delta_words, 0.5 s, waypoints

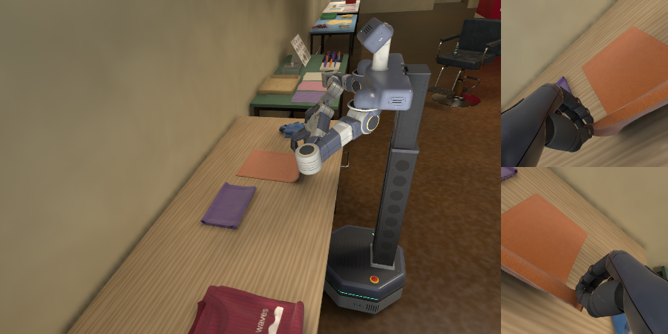R 273 781 1583, 3 100 -1, -93 3 37, 0, tips 17 45 122, 21 53 125, 4 54 125, -12 49 122, -27 52 109. L 176 781 1340, 3 100 -1, 93 -3 -36, 0, tips 16 -41 123, 22 -56 126, 4 -54 125, -12 -49 122, -28 -52 109. Base. Camera 1801, -5 54 84, 100 9 0

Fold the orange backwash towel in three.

R right 15 down 48 near 5 tipnear 2 tipright 4 open 1t500512495i499491496m500495498r500500500l500500500 L right 15 down 49 near 6 tipnear 2 tipright 4t502485494i498510496m501504498r500500500l500501500 B500500500
